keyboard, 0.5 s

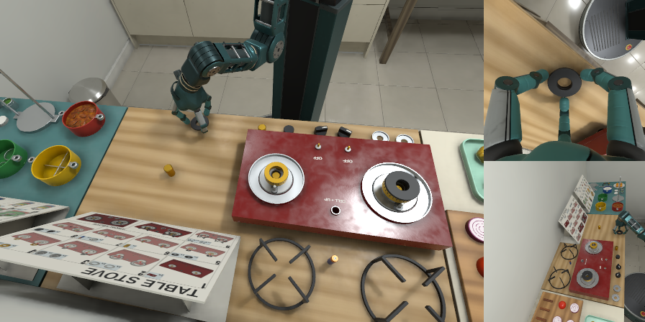R -190 634 518, 0 100 0, 100 0 -5, 60, tips 0 -38 152, 33 19 152, -33 19 152. Base. Camera 654, -7 87 49, 100 8 0

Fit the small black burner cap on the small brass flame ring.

> f3 x20 thumb 0 11 -3 index -14 -9 -5 middle 14 -8 -5
